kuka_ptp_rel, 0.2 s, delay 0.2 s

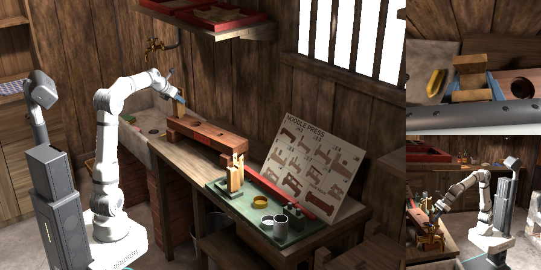R joints -22 12 89 -27 42 40, 668 170 210, 68 -5 -74, -8 -100 0, 38. Torso joints 258. Camera -791 -1380 1129, 64 61 -47, 67 -74 -5

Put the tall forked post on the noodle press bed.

PTP_REL {A1 -0.03, A2 0.10, A3 0.55, A4 -0.37, A5 -0.57, A6 0.50}
GRIP(23.0)
